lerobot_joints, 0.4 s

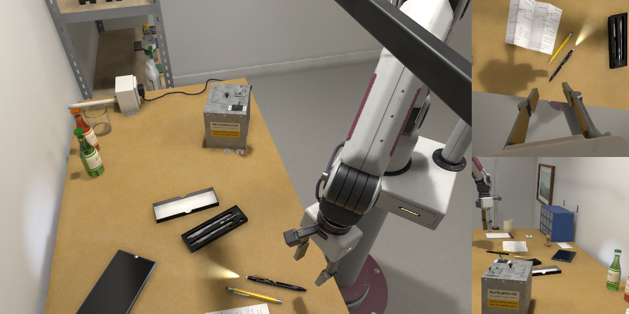R joints 0 22 115 -9 41 30, 469 -28 908, 3 -10 -99, -39 -92 8, 58. Camera 871 48 1629, -59 -39 -71, -54 84 -2
{"j1.pos": 0.0, "j2.pos": 22.4, "j3.pos": 115.0, "j4.pos": -8.9, "j5.pos": 41.3, "j6.pos": 29.8, "grip.pos": 40}

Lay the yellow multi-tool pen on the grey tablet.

{"j1.pos": 2.3, "j2.pos": 29.9, "j3.pos": 112.4, "j4.pos": -23.0, "j5.pos": 34.9, "j6.pos": 66.4, "grip.pos": 18}
